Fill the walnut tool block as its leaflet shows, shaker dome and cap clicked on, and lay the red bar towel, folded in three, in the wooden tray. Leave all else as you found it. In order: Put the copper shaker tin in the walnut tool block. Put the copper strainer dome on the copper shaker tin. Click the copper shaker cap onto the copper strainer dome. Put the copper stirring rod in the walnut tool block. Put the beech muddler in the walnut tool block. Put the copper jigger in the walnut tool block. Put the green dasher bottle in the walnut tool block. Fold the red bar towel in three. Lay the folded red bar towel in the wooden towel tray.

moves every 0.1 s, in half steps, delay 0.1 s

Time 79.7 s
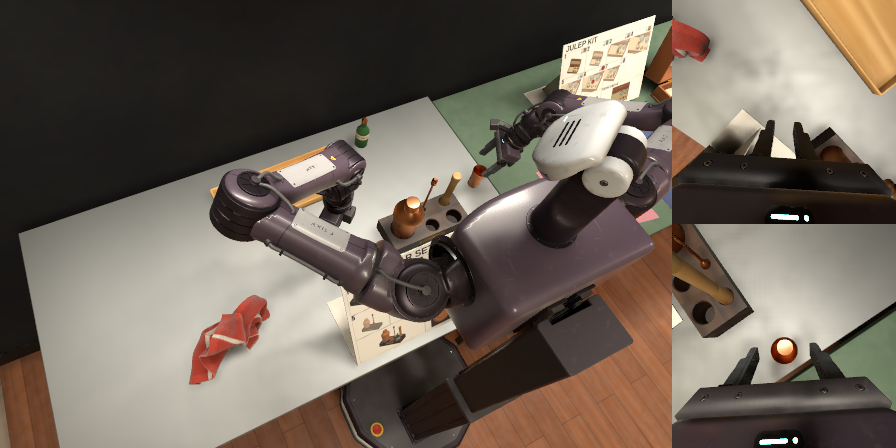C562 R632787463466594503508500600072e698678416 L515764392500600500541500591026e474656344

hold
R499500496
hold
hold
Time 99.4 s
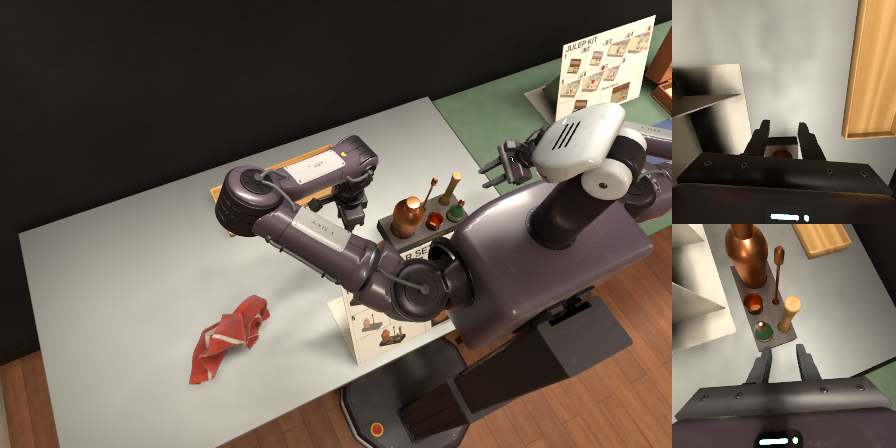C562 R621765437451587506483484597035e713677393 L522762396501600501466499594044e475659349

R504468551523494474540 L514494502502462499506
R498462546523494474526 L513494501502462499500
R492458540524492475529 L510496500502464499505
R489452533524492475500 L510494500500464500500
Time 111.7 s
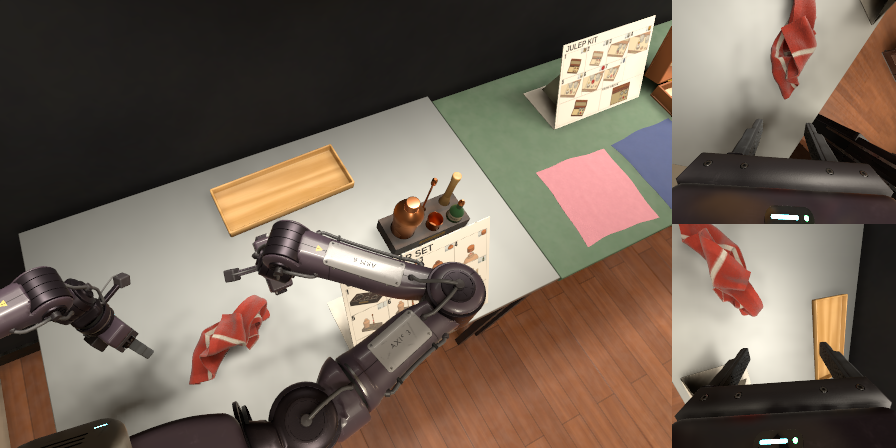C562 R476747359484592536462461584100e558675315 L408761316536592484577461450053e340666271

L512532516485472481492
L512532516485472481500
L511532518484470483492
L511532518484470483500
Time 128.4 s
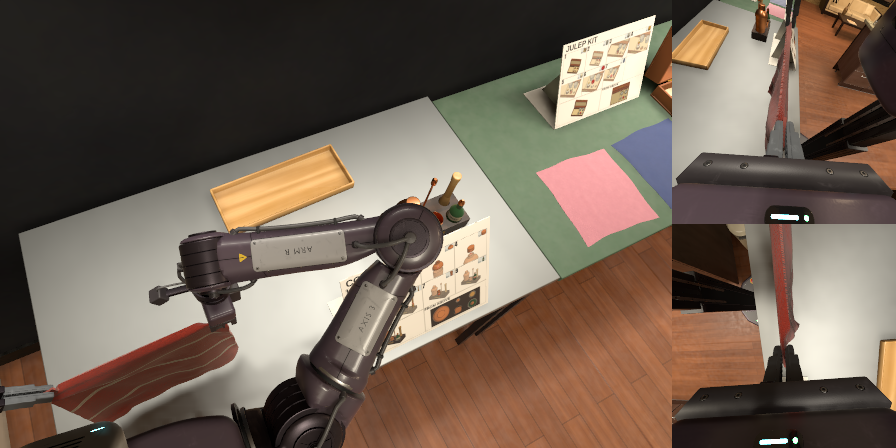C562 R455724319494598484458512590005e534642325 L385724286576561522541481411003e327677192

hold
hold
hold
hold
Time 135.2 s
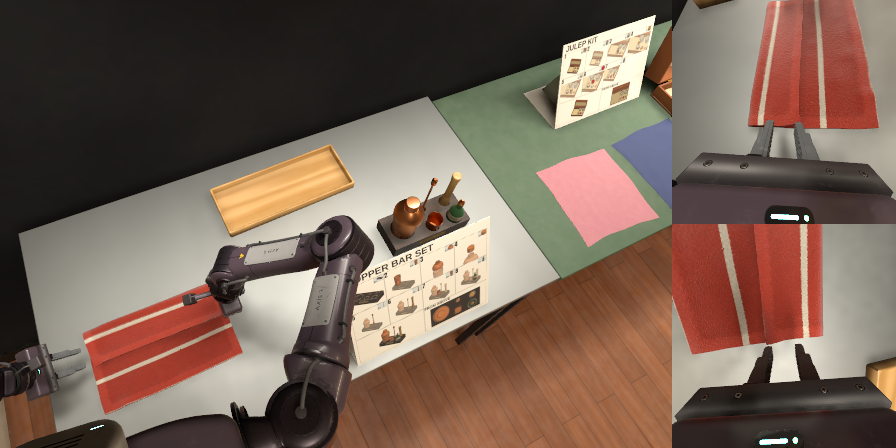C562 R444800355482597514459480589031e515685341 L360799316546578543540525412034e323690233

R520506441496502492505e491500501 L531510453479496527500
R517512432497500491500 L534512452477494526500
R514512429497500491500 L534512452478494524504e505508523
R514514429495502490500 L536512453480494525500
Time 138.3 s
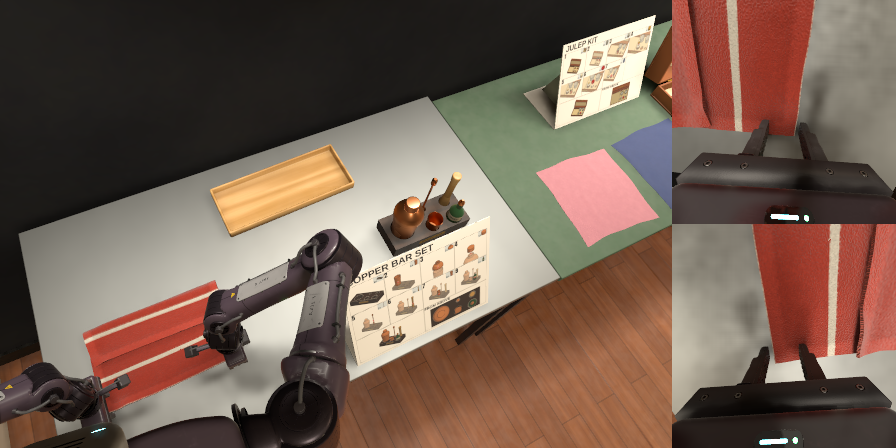C562 R452811325497600506458493590042e510695340 L378811291497600506542507410042e331695253

R503504499500500500460 L501506498500500500460
L500506500502500501460
hold
R502502501500500500490
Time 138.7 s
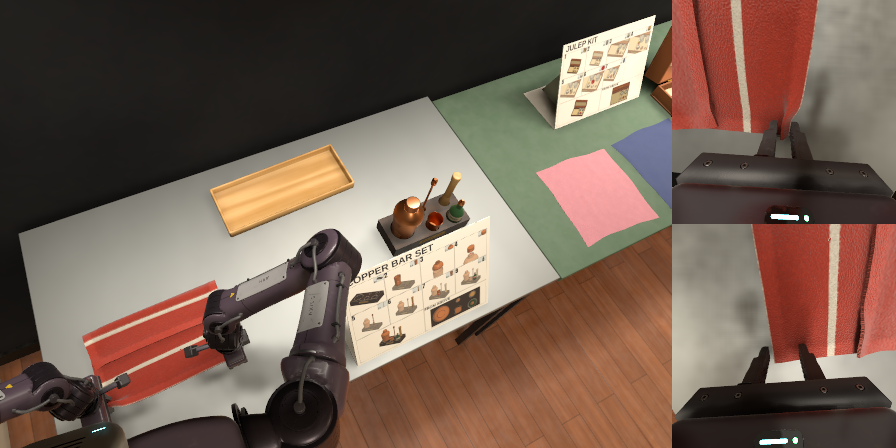C562 R452811325497600506458493591034e510695340 L378811291497600507542508410011e331695253

R503502497500500500490
R503504497500500500495
hold
hold
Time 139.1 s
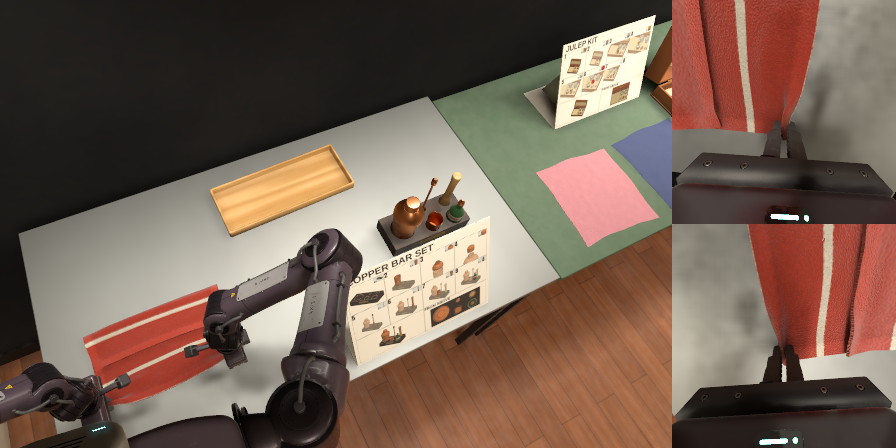C562 R452811325497600507458492590005e510695340 L378811291497600507542508410007e331695253

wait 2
R499492504499500497500 L497494501
R496476513 L492478512496500499500
R486456531496500499500 L481458534496500499500
R478440550 L473440552
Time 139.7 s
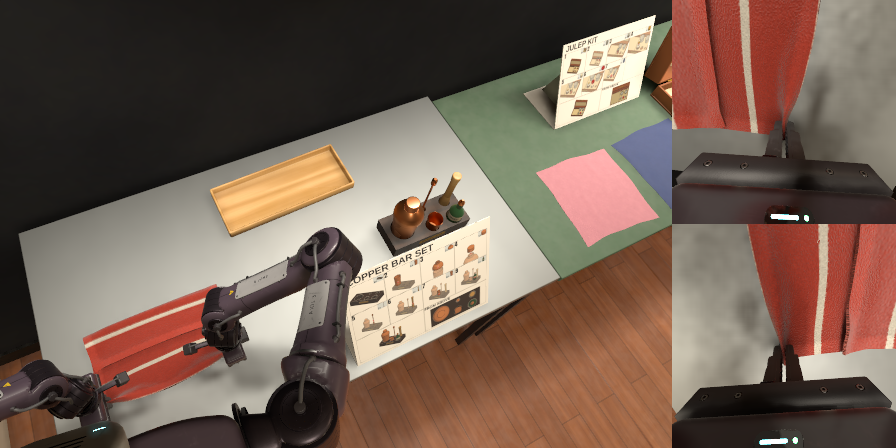C562 R451808327497600506458493591005e510694340 L377809292497600506542507409004e330694253

R471438564 L468438568498500499500
R468450574e474466509 L463450577e511470531
R464476581 L461476584e520484542
R461502584 L460504588e529500549
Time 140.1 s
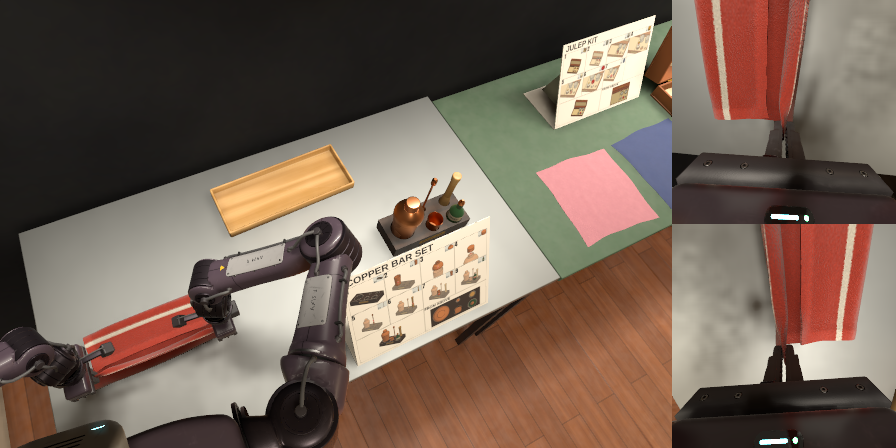C562 R445797341498600505458495591004e509686342 L370797307498600505542505409004e330687256

R463528578500500500500 L462528582
R468542568 L467542571
R480540544 L478538550
R488526524 L487526527
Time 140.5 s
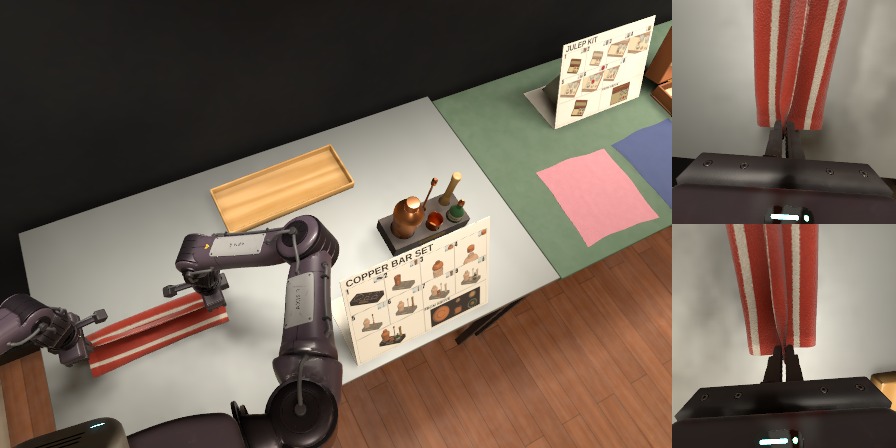C562 R437801358498600504458495591004e498689342 L362802325498600504542504409004e337690266

R498512508 L495512509
hold
hold
hold
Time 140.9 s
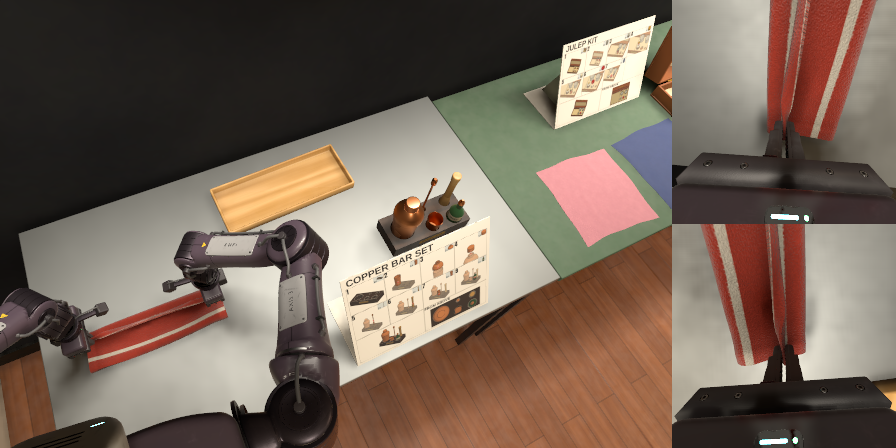C562 R435805362498600505458495591004e495691342 L360805329498600505542505409004e340692269

hold
hold
L503500499
hold
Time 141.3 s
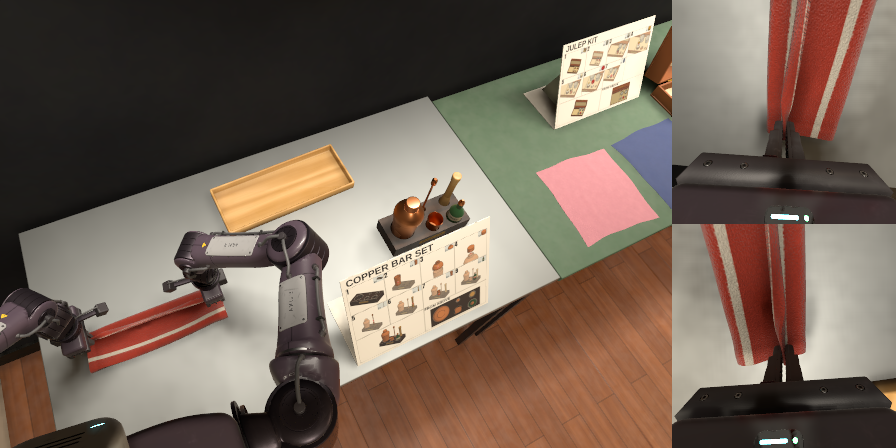C562 R435805362498600505458495591004e495691342 L360805329498600505542505409004e340692269

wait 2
R501498498500500500540 L501498498500500500540
R501498498500500500540 L501498498500500500540
R501498498500500500540 L503498499500500500540
R503498499500500500540 L503498499500500500540
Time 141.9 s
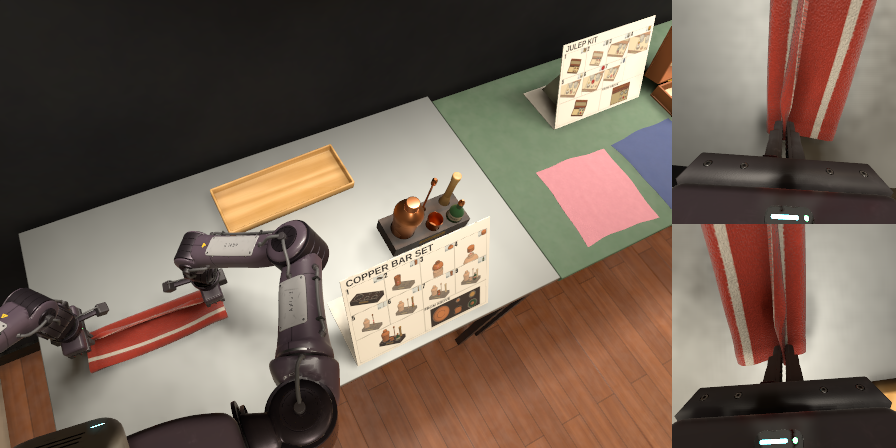C562 R435805362498600505458495591004e495691342 L360806330498600505542505409004e340692269

R503498499500500500540 L501498498500500500540
R501500498500500500540 L501498496500500500526
R501500498500500500540
R501498496500500500540
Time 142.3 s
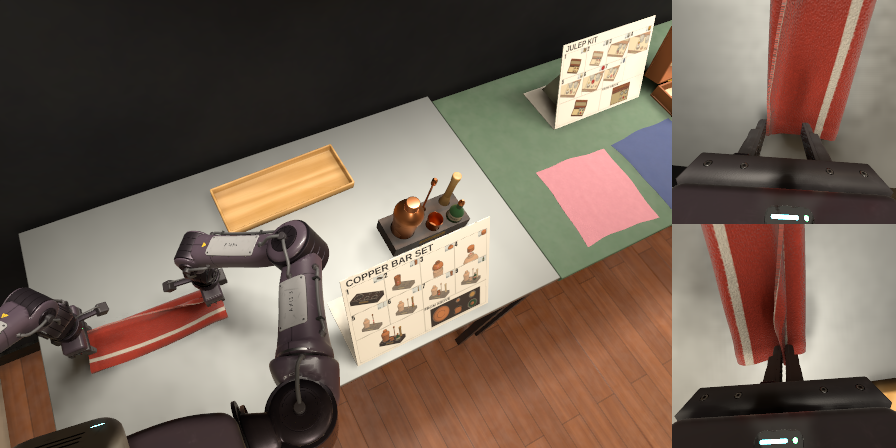C562 R435805362498600505458495591004e495691342 L360806330498600505542505409053e340692269

R503498499500500500535
R503498499
hold
hold
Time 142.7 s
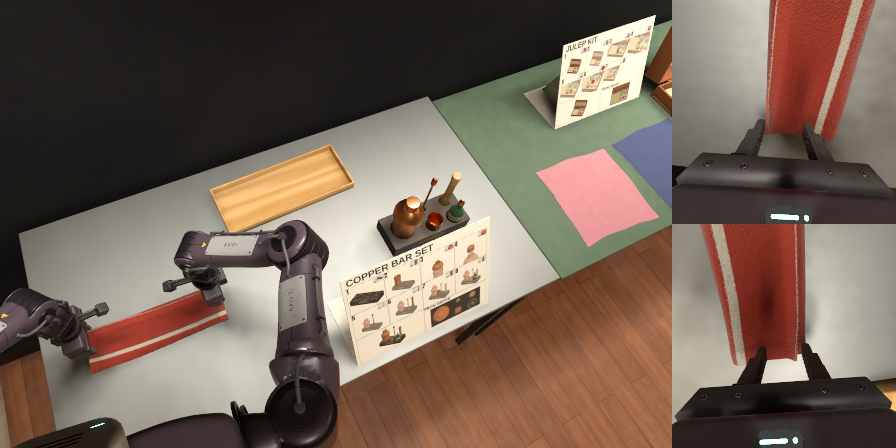C562 R435805362498600505458495591054e495691342 L360806330498600505542505409053e340692269

R501498498
R497498503495500496500 L501500503494500498500
R491498508489500495500 L502498507489500495500
R488498511485500493500 L501496511485500493500
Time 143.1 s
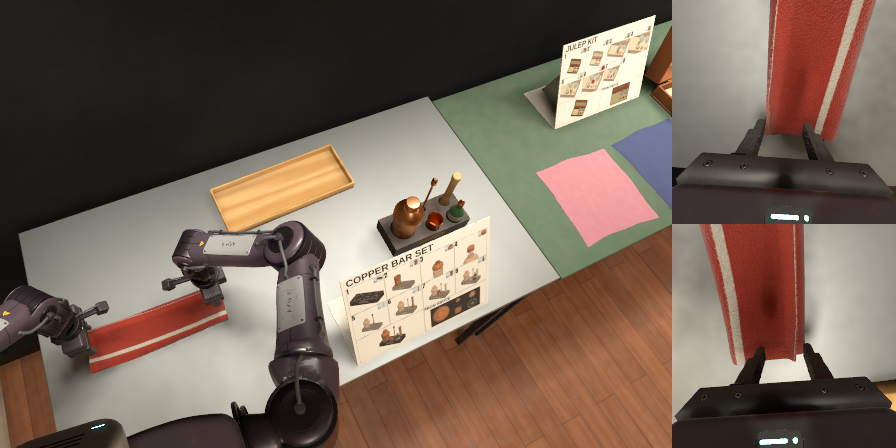C562 R435805363500600502458498591054e493691341 L360806330499600502542502409053e341692270

R490496512485500493500 L501496511485500493500
R492496506489500495500 L503496505489500495500
hold
hold
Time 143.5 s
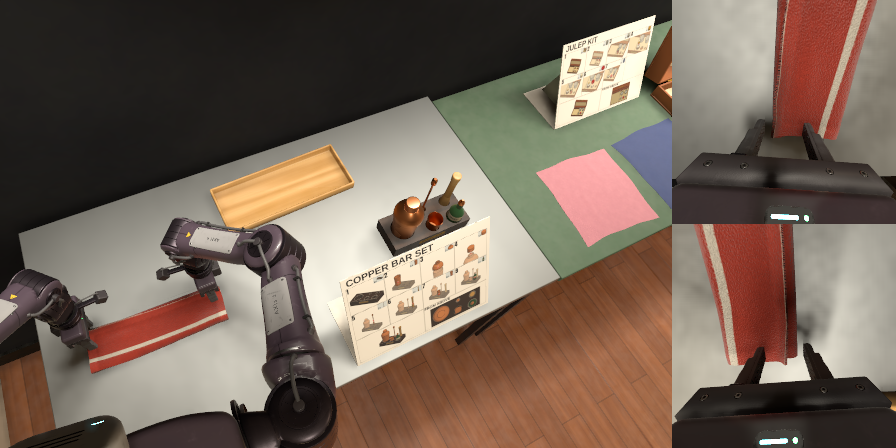C562 R432805365504600492458509590054e484693340 L360805332504600492542492410053e347694276

hold
hold
hold
R503508499 L503510499
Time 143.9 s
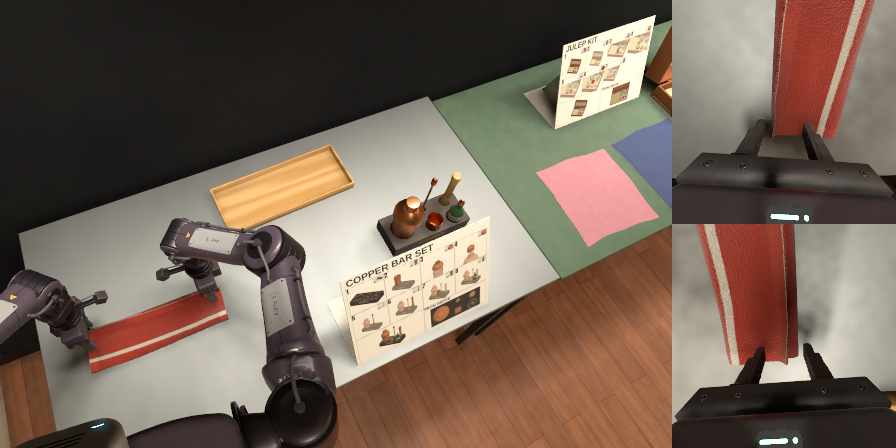C562 R432805365504600493458508590054e484693340 L360805332504600493542492410053e347694276

R503518497498500499500 L503520499498500499500
R501522496 L501522496
R501520496498500499500 L501518498498500499500
R503512497 L501512496
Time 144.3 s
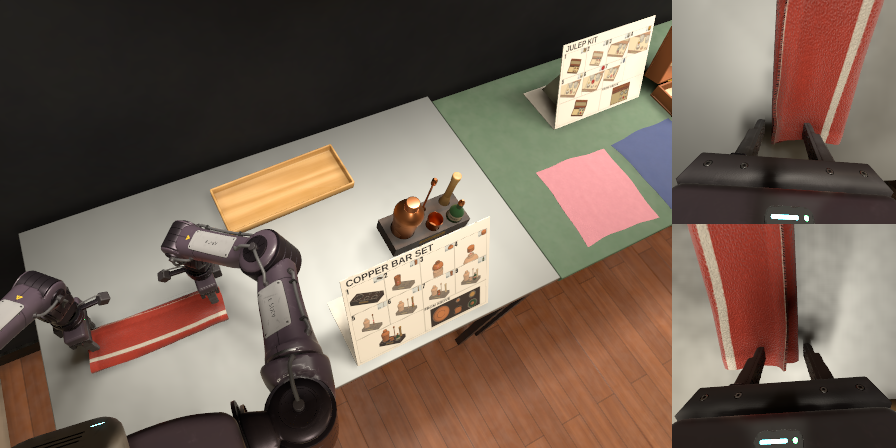C562 R432809365504600491458510590054e482695339 L360809332504600491542491410053e349696277

hold
hold
R501502498500500500460 L501504496500500500460
R501502498500500500460 L501504496502500501460
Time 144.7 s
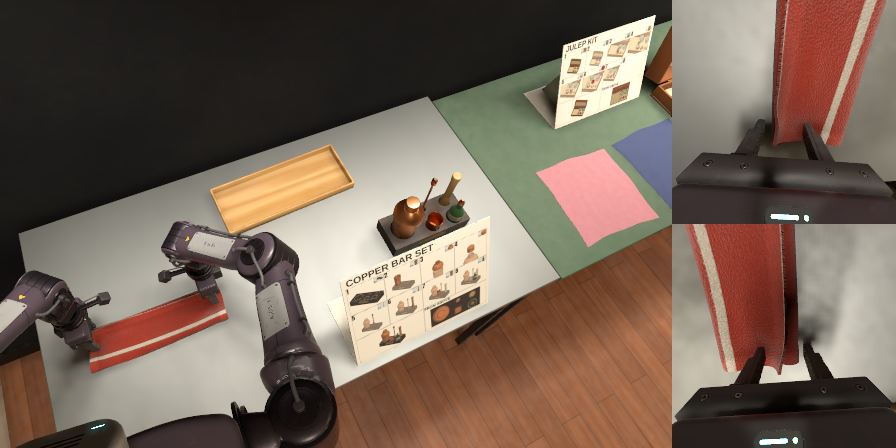C562 R432810365504599491458510590054e481697338 L360810332504599491542490410053e351697278

R503502499502500501460 L501502496502500501460
hold
hold
R501500498500500500490
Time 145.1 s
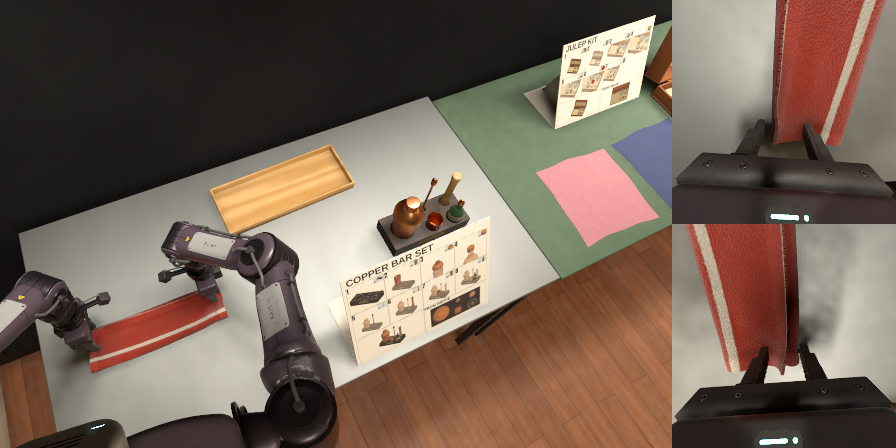C562 R432810365504599491458510590036e481697338 L360810332505599491542490410048e351697278

R501502498500500500490 L500504500502500501460
R503504497500500500490 L500504500502500501490
R503502497502500501490 L499506497501500503491
R501502496502500501490 L499506497501500503491
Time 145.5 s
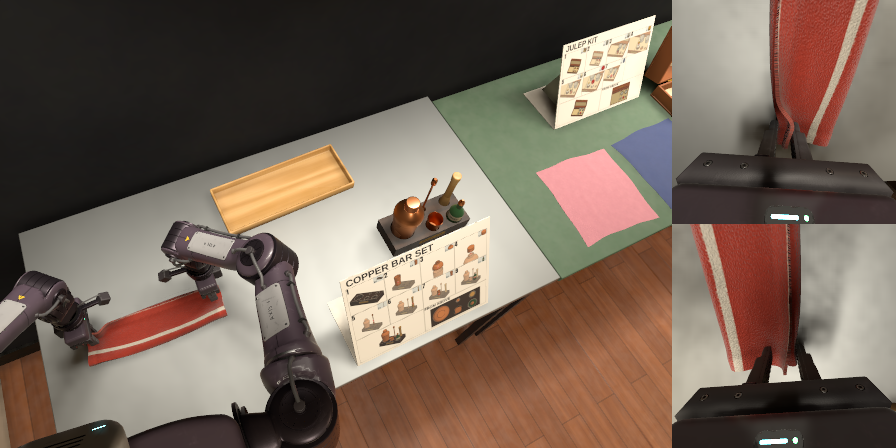C562 R432810365504599491458510590032e480697338 L360809332505599491542490410017e351697278

R503502499500500500490 L501506498500500500491
R502504501500500500490 L501506498500500500491
R503504499500500500490 L499506496500500500491
R503504499502500501493 L499506497502500501493
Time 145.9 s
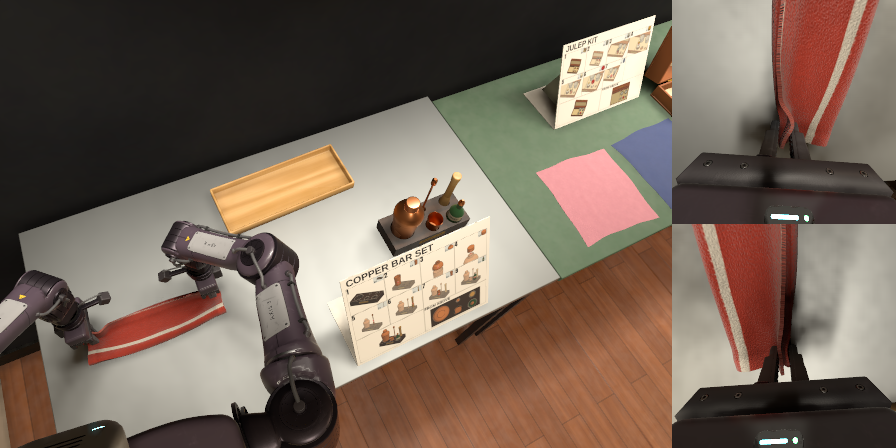C562 R432809365504599491458510590014e481697338 L360809332504599491542490410013e351697278

R503504499502500501493 L499506497502500501493
R503504497501500498493 L499506496500500500493
R503504497501500498493
R501504496500500500495
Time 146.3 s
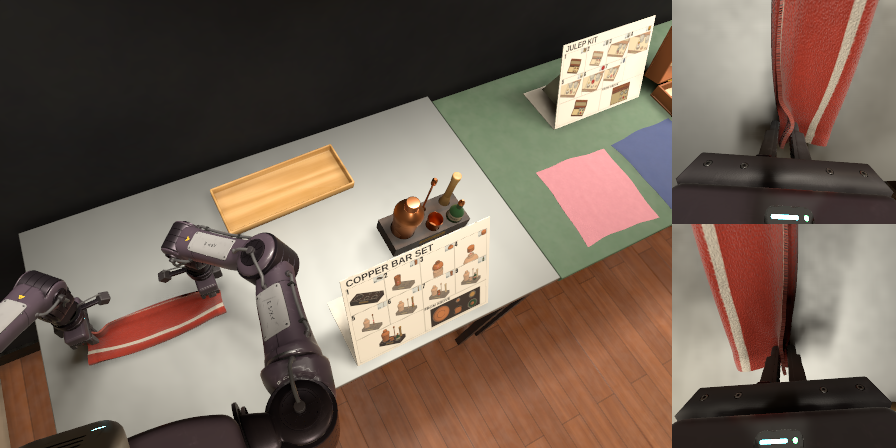C562 R432809365504600491458510590010e481697338 L360809332505599491542489410013e351697278

R503504497500500500495 L499506497501500503493
R503504497500500500495 L499506497501500503493
L499506497502500501493
hold
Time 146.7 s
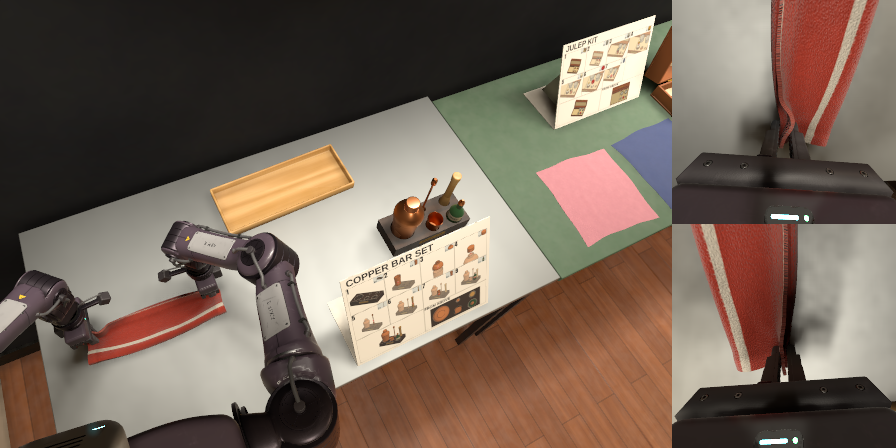C562 R432809365504600491458510590009e481697338 L360809332504599491542490410013e351697278

hold
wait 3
R506488494502498501500 L500490492503500503500
R509468490508498502500 L502472486507500504500
R513444485518500508500 L503446476516500509500
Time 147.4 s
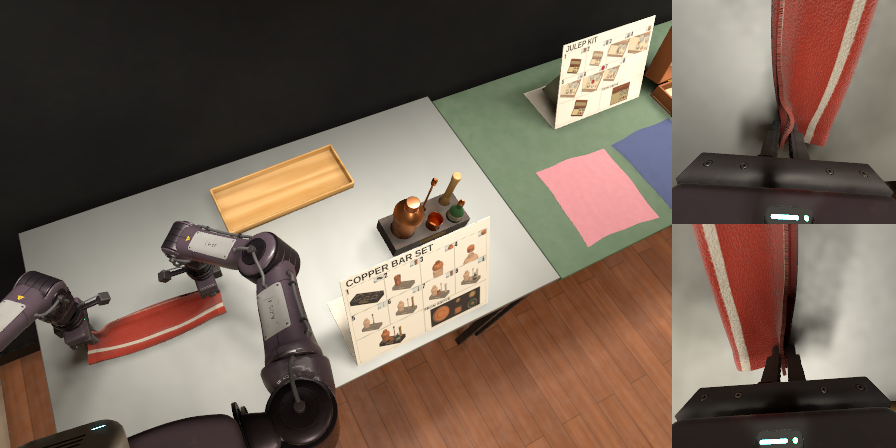C562 R432808365504600492458509590008e482696339 L360808332504600492542491410011e349696277

R514422481527500513500e593460519 L506422473527500513500e427460433
R512420481533500516500 L508420475533500515500e436466430
R512432483533500515500 L507432479533500516500
R509442486533500515500 L505442485534500517500
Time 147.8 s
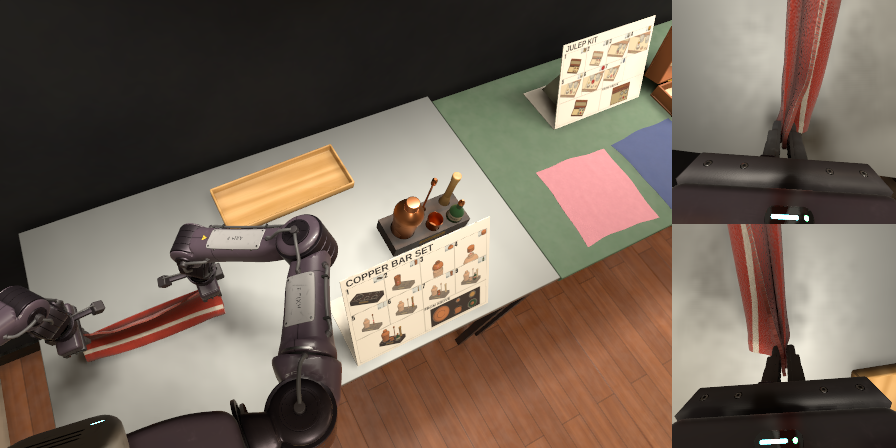C562 R435794362495599511458488590008e501687342 L361795328495599510542511410008e335688263

R505450491533500516500 L504450489533500515500
R505458491529500513500 L503456490529500513500
R507464492524500510500 L503464490524500512500
R504478493513500506500 L502480492
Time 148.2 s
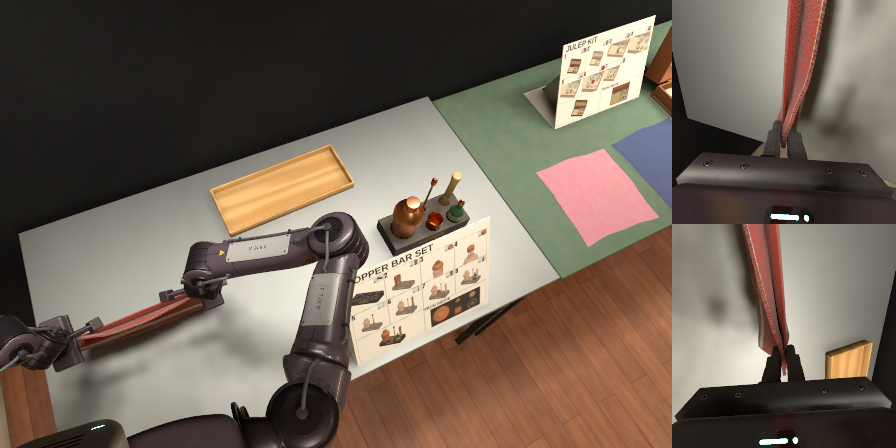C562 R436783359484593534461462584008e513683342 L362783325484593534539538416008e328684251

R503494497 L501494496503500503500
hold
hold
hold
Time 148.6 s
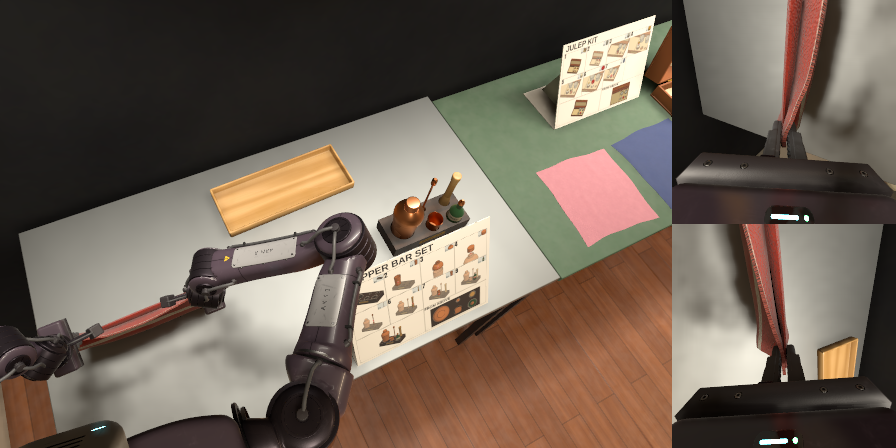C562 R436780359481590539462457582008e516682341 L363780324482590539538543418008e327684249

B500498500
B501493500
B503485500
B504477500
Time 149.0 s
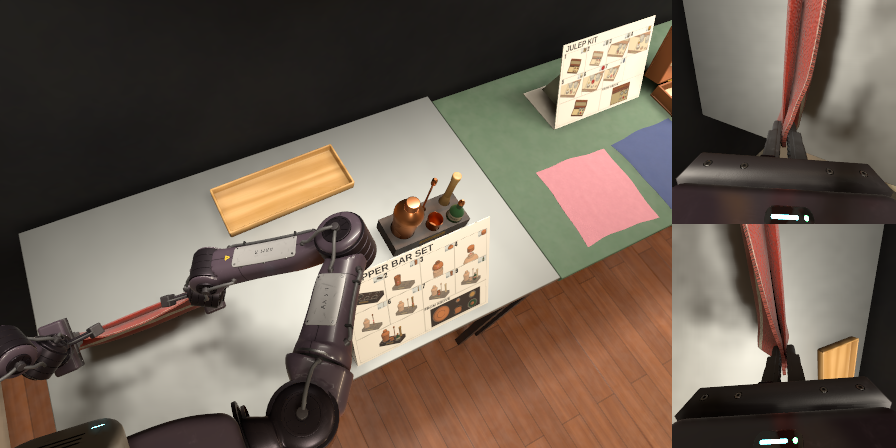C562 R437780359482590539462457582008e517682342 L363780325482590539538543418008e328684250

B505470500
B507464500
B508458500
B509452501
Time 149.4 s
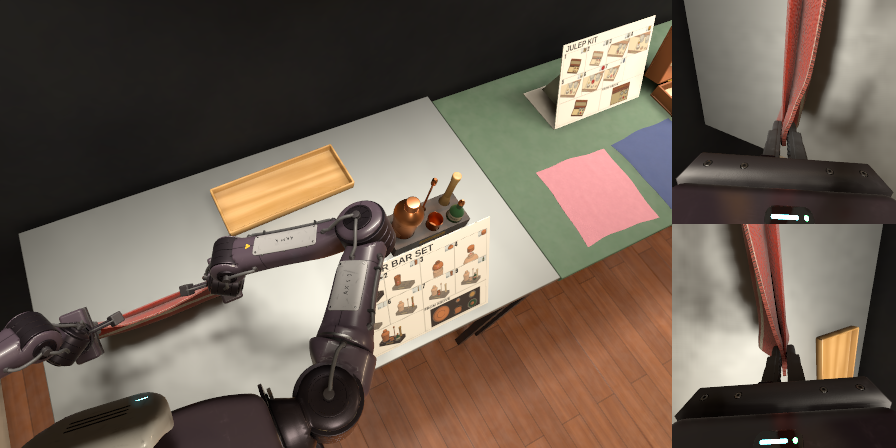C562 R447780366482590539462457582008e527682349 L374780332482590539538543418008e338684257

B510448501
B510444501
B511441500
B511438500
